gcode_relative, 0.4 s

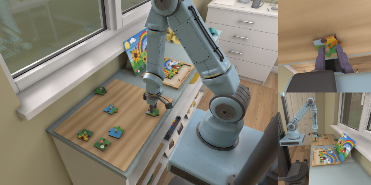R 369 -21 831, 0 0 -100, 1 -100 0, 25. Base. Camera 72 604 1504, 40 -67 -63, -86 -51 0

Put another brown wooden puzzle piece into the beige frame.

G91 G1 X-0.5 Y-0.1 Z9.6 A0.0 B0.0 C0.0 S6.6
